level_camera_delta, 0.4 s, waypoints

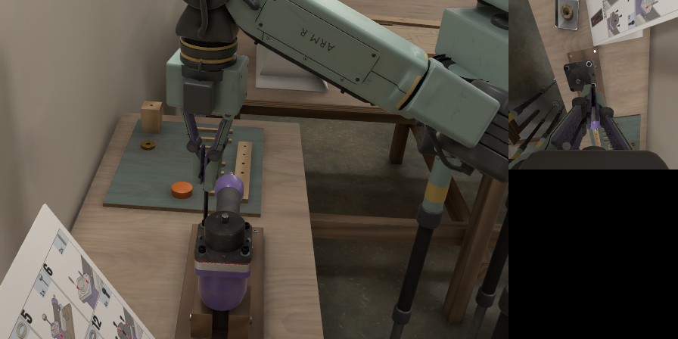R -35 405 654, 0 100 0, -98 0 19, 4. Camera 666, 3 52 85, 100 -6 0

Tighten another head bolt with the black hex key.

R496501504500608501496
